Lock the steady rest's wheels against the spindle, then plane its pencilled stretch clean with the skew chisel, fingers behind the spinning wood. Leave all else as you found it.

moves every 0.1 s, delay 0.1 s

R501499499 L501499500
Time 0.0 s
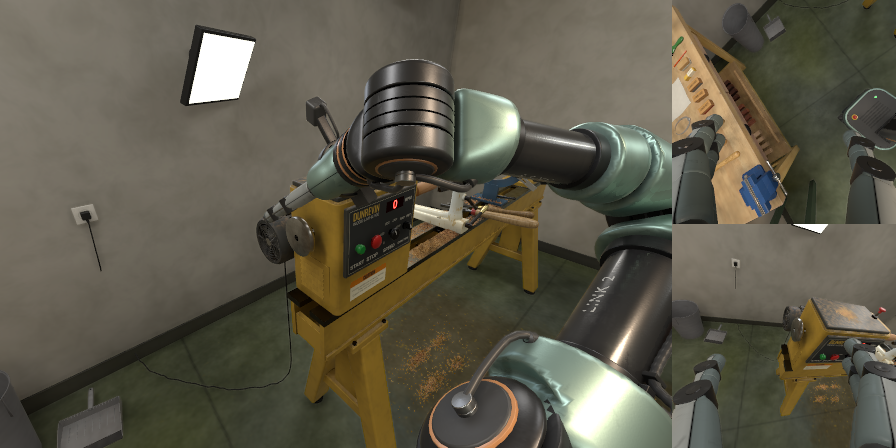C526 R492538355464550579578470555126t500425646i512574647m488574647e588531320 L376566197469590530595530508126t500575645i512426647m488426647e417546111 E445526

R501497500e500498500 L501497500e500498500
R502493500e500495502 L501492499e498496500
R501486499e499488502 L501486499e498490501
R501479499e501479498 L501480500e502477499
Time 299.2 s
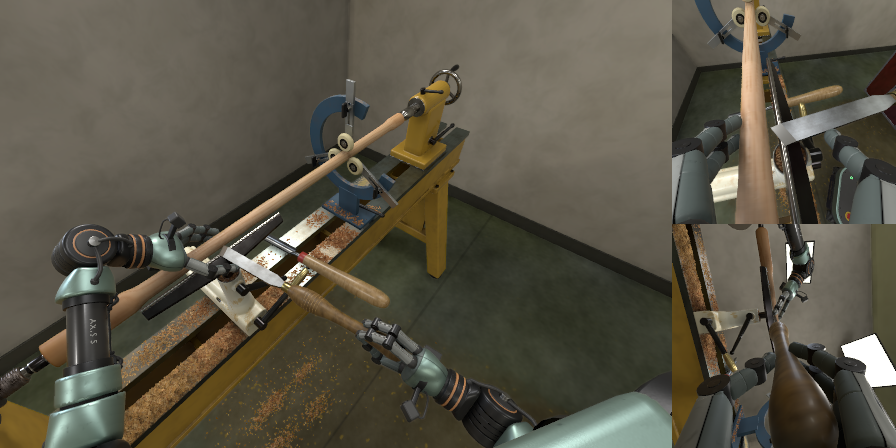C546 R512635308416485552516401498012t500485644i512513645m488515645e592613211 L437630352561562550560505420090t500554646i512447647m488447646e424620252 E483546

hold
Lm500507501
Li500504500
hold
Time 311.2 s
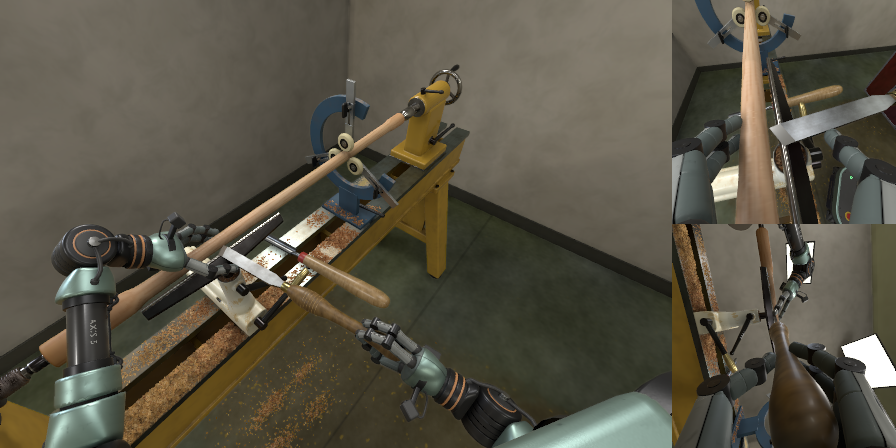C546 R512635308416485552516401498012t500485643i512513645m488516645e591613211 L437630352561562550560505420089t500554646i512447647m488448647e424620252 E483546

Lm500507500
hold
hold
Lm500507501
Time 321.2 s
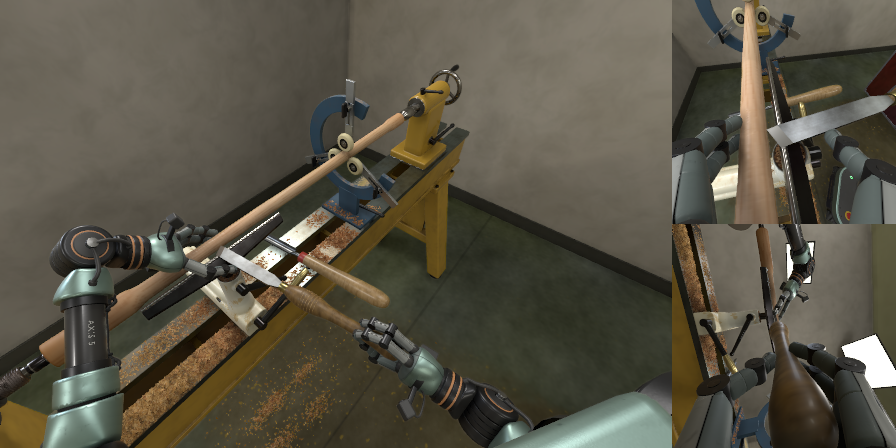C546 R511635309416485552516401498012t500485643i512513645m488515645e590614211 L436630352561562550560505420089t500554645i512447647m488448647e423621251 E483546

R500499500 Lm500507500
L503501499
R501499500 Lm500506500
R502499499
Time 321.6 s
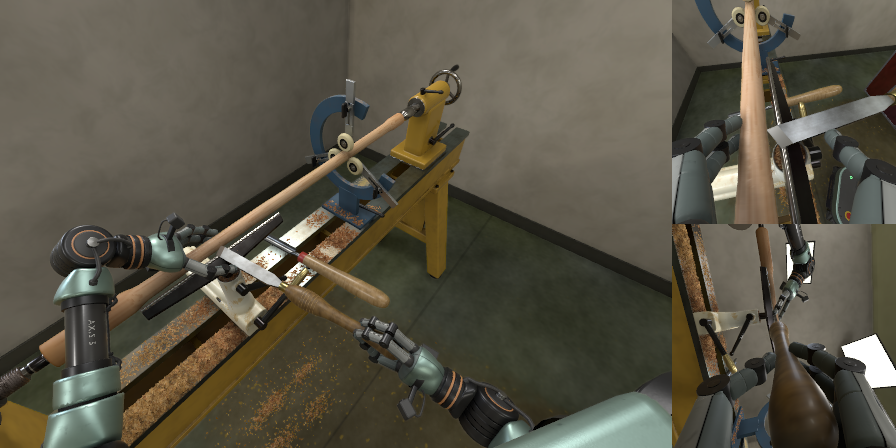C546 R511635309416485552516401498012t500485643i512513645m488515645e590614211 L437630352561562550560505420089t500554645i512447646m488448647e423621252 E483546

R503499498
R503499497
hold
Lm500505501
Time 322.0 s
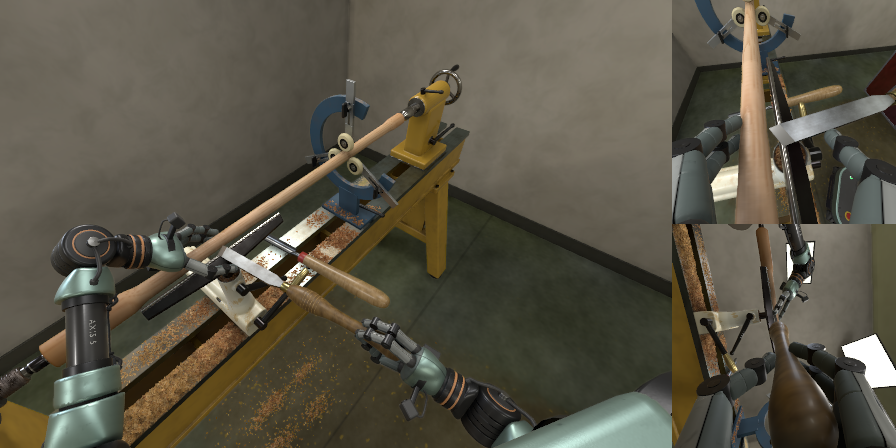C546 R512635309416485552516401498012t500485643i512513645m488515645e591613211 L437630352561562550560505420089t500554645i512447646m488448646e424620252 E483546

R501499498 L502502498
Li500501501
hold
hold
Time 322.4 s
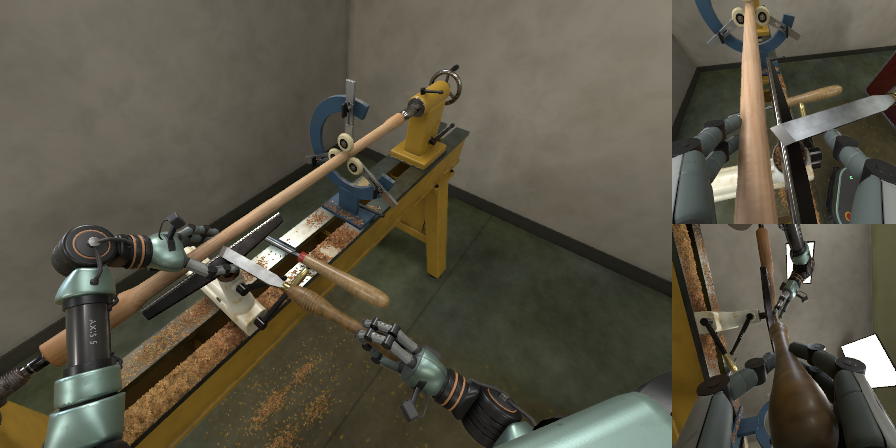C546 R512635308416485552516401498012t500485643i512513645m488515645e591613211 L437630352561562550560505420090t500554645i512446647m488447647e424621252 E483546

R503499502 L505501501
R505499505 L507501504i500504500
R503499506 L506501504m500505500
R499499505 L504501501
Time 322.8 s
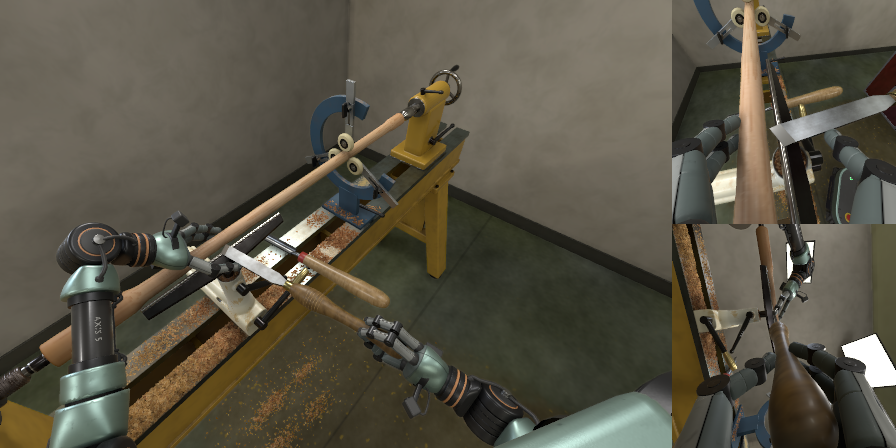C546 R513635310416485552516401498012t500485643i512513645m488515645e593613212 L438630354561562550560505420090t500554645i512446647m488447647e425620253 E483546

Lt500501500
hold
R499499499
R500499500 L502502499i500504501
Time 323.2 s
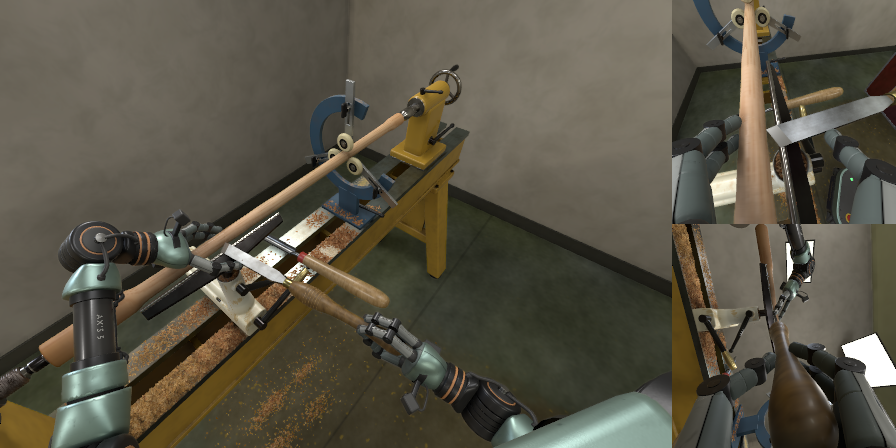C546 R513635311416485552516401498012t500485643i512513645m488515645e592614213 L438630354561562550560505420090t500554645i512447646m488447646e425620253 E483546

hold
hold
R500498500
R500498500 L502502499t500499500
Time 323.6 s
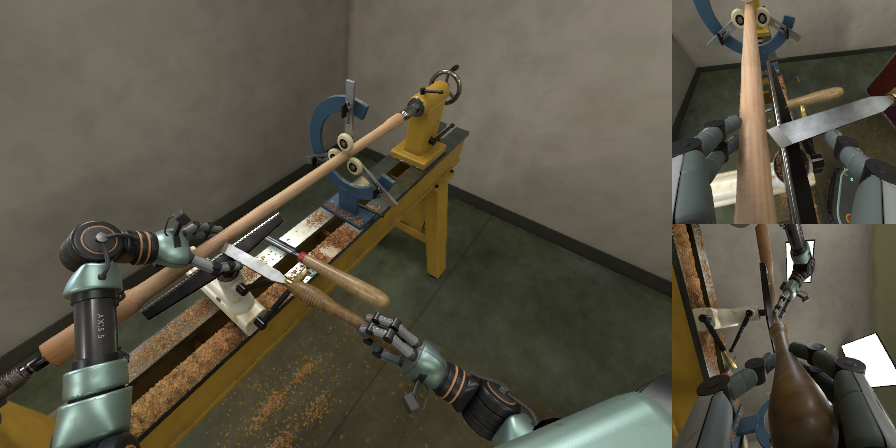C546 R513635311416485552516401498012t500485643i512513645m488515645e592614213 L438630354561562550560505420090t500555645i512447647m488447646e425620254 E483546

hold
R500499500
hold
R500499500 L502502499i500504500
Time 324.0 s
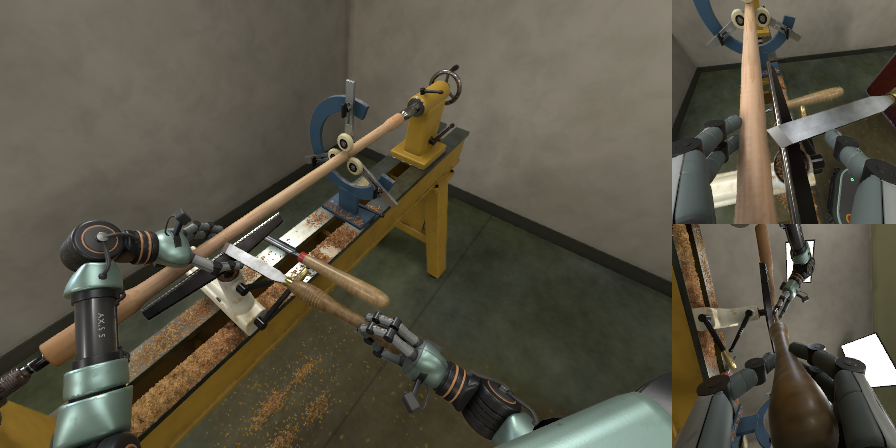C546 R513635311416485552516401498012t500485643i512513645m488515645e593614214 L439630355561562550560505420090t500554645i512447647m488447646e425620254 E483546

R500499500
L502502499
R500499500
Lm500506501
